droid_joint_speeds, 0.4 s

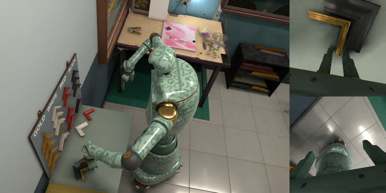R joints 29 83 -59 126 79 -74 103, 301 -377 -8, 0 1 -100, -56 -83 0, 110. L joints 96 59 -117 94 106 -71 -98, 480 372 18, -1 -1 -100, 45 -90 1, 23. Torso joints 279. Base. Camera 322 1000 1389, -9 -67 -74, -99 0 12

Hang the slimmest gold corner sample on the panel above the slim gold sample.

[0.00, 0.00, 0.00, 0.00, 0.00, 0.00, 0.00, 0.00, -0.02, -0.02, 0.00, -0.02, -0.02, 0.02, 0.00, 0.79, 0.000, 0.000, 0.000, 0.000]
